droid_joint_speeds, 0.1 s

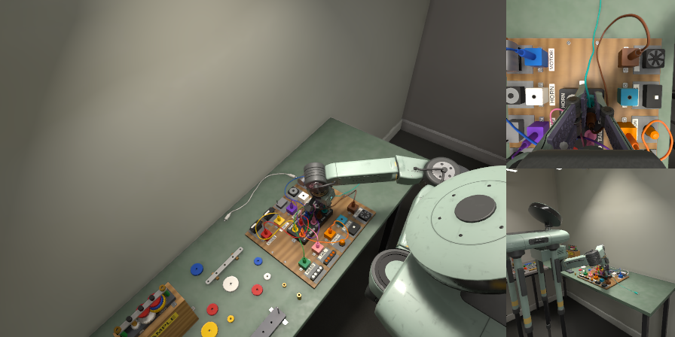R joints 87 106 -82 126 -85 97 -50, 578 -203 65, 1 -28 -96, -100 1 -1, 11. Torso joints 583. Base. Camera 157 437 1129, 53 -42 -73, -72 -68 -14

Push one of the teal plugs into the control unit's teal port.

[0.01, 0.03, 0.06, -0.01, 0.05, 0.03, 0.00, 0.82, 0.001, 0.000, 0.000, 0.00]
